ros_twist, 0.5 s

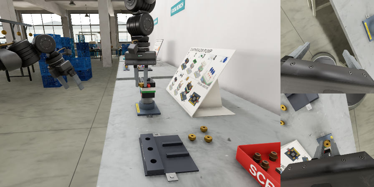R 508 -164 146, 0 0 -100, -50 87 0, 21. L 426 157 111, 40 -11 -91, -3 -99 11, 110. Base. Camera -7 -512 298, 79 54 -29, 56 -83 -2

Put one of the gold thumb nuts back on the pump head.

right_twist: {linear: {x: 0.161, y: 0.117, z: 0.057}, angular: {x: 0.00, y: 0.00, z: 2.16}}
right_gripper: {position: 0.000}
left_twist: {linear: {x: 0.000, y: 0.000, z: 0.000}, angular: {x: 0.00, y: 0.00, z: 0.00}}
left_gripper: {position: 0.110}
cmd_vel: {linear: {x: 0.000, y: 0.000}, angular: {z: 0.000}}
